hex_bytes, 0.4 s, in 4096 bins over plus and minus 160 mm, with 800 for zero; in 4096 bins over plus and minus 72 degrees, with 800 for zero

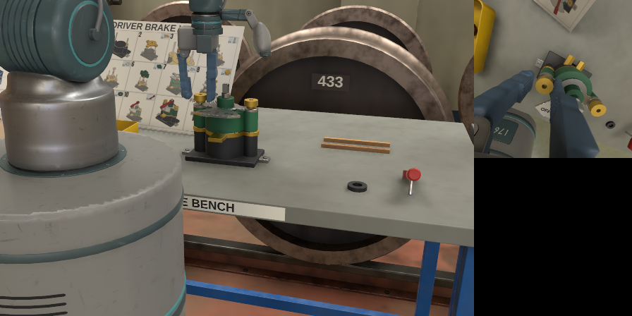R -64 261 1148, 0 100 1, 100 0 -8, 34. Camera 1251, 0 33 94, 100 -1 0

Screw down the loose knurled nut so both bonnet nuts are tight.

89D7FF7F68078023EA9EA
